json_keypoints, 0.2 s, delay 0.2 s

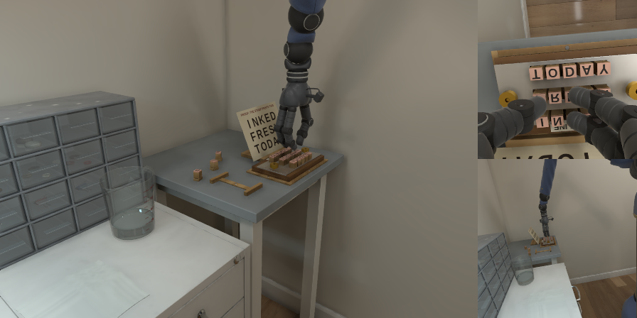R -75 -956 80, -1 0 -100, 93 36 -1, 23, tips 0 -24 177, 15 22 178, -15 22 178. Base. Camera 445 -89 409, -34 -87 -36, -93 37 -1
{"arm": {"points": [-73.7, -956.1, 200.1, -95.2, -963.9, 80.4, -55.2, -948.5, 79.9], "thumb": [0.0, -23.5, 176.7], "index": [15.2, 21.7, 178.1], "middle": [-15.2, 21.9, 178.1]}, "base": [0.0, 0.0, 0.000]}

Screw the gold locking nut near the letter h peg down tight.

{"arm": {"points": [-60.7, -949.0, 200.9, -72.0, -967.6, 80.9, -51.6, -930.1, 80.8], "thumb": [0.0, -23.9, 177.0], "index": [15.2, 21.8, 178.3], "middle": [-15.2, 22.2, 178.1]}}
